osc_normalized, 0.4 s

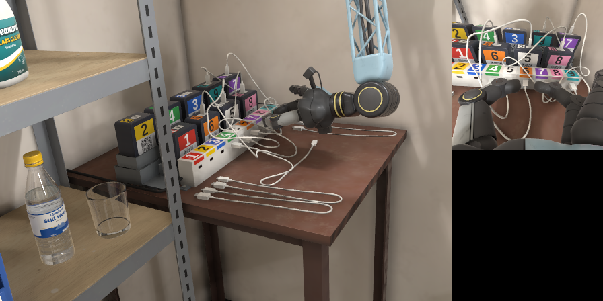R 623 -278 96, 96 -14 -23, -13 -99 3, 24, tips 0 -25 158, 30 125 156, 0 22 160, -30 125 156. Base. Camera 191 822 484, 43 -82 -37, -90 -43 -9

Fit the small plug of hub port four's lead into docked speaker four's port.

[-0.033, 0.004, 0.040, 0.000, 0.000, 0.000, 0.70, 0.000, 0.000, 0.000, 0.000, 0.000, 0.000, 0.000, 0.000, 0.000, 0.000, 0.000, 0.000, 0.000, 0.000, 0.000]
